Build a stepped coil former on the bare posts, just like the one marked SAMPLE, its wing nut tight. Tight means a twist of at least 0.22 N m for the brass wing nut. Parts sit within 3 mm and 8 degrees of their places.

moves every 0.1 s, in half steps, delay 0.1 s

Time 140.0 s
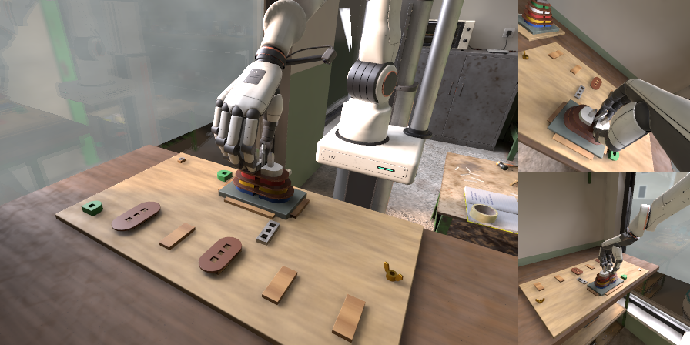C529 R500572395498600499450498413035t522539676i530596678m506595678r482591673l461594656e583460485

Rt500498500i500503500m500503500r500503500l500503500
Rt500498500i500503500m500503500r500504500l500504500
Rt500493500i500505500m500505500r500510500l500509500
Ri500503500l500509500
hold
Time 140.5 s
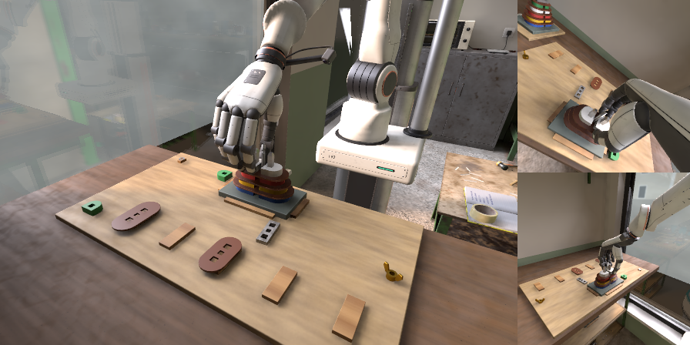C529 R500572395498600499450498413042t521536676i530600678m506599678r482596673l461599656e583460485

hold
hold
hold
R498490501
R498474501500502500500
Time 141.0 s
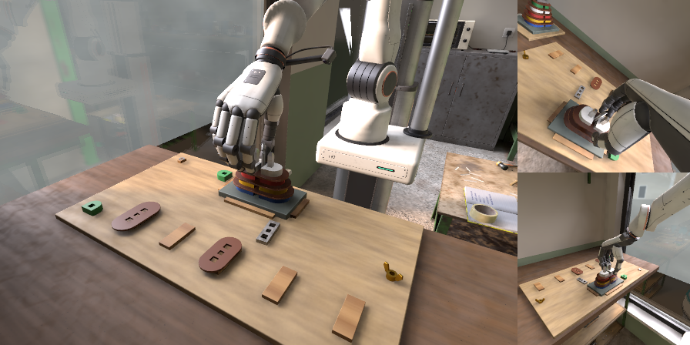C529 R500572395498600499450498413048t521532676i530602678m506602678r482602673l461605656e583460485

R490454497499508498500
R477434492500518500500
R464432484500528500500
R455444479502536499500
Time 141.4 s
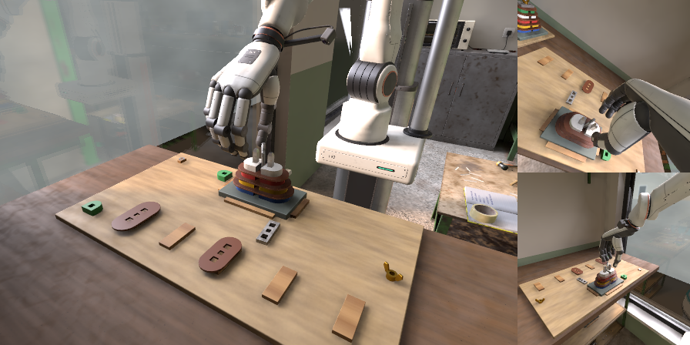C529 R496561393498600498441498419048t521532676i530602678m506602678r482602673l461605656e585460487

R448458478502540499500
R445472476500542500500
R445486475501544502500
R440494472501546504500
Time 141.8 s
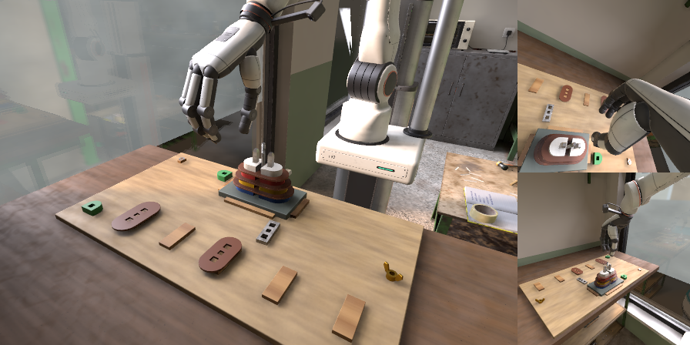C529 R485553389500600499419499441048t521532676i530602678m506602678r482602673l461605656e581460483

R432498469501550502500
R423502468499558503500
R420510465501562504500
R421522464501562504500
